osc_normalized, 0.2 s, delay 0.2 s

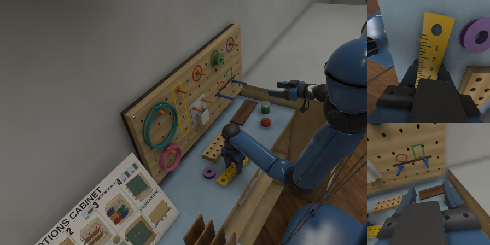R 432 -258 228, 96 -13 -24, -14 -99 0, 69. L 472 102 15, 0 0 -100, 99 -15 0, 49. Base. Camera 37 819 1016, 53 -56 -64, -80 -57 -17

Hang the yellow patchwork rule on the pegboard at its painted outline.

[0.000, 0.000, 0.000, 0.000, 0.000, 0.000, -0.46, 0.005, 0.000, 0.105, 0.012, -0.016, 0.000, 0.09, 0.000, 0.000, 0.000]
